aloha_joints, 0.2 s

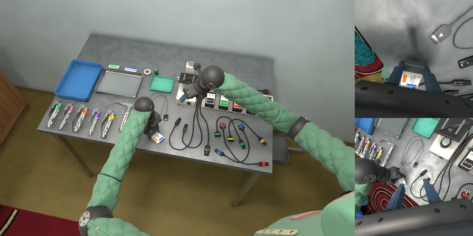R joints 44 22 -40 113 -137 100 50, 765 -31 255, 37 29 -88, 14 -96 -25, 44. L joints 48 31 -58 88 -116 98 66, 786 140 26, -16 -6 -98, 34 -94 0, 44. Torso joints 767. Camera 168 310 1174, 48 -24 -85, -44 -90 0
[0.840, 0.541, -1.008, 1.532, -2.023, 1.718, 1.151, 0.40, 0.765, 0.384, -0.706, 1.970, -2.391, 1.740, 0.874, 0.40, 0.767]

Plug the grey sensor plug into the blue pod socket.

[0.817, 0.547, -0.974, 1.541, -2.029, 1.709, 1.300, 0.27, 0.798, 0.379, -0.753, 1.922, -2.365, 1.738, 0.909, 0.40, 0.767]
